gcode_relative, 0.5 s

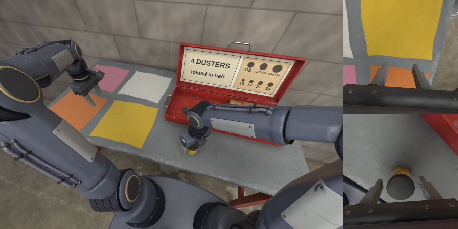R 312 9 44, 0 0 -100, 72 -69 0, 76. L 362 486 142, 0 0 -100, -100 -2 0, 49. Base. Camera 44 23 591, 59 18 -79, 29 -96 0

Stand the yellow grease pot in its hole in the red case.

T1 G91 G1 X0.0 Y-0.1 Z0.0 A-0.1 B0.1 C0.0 S66.7
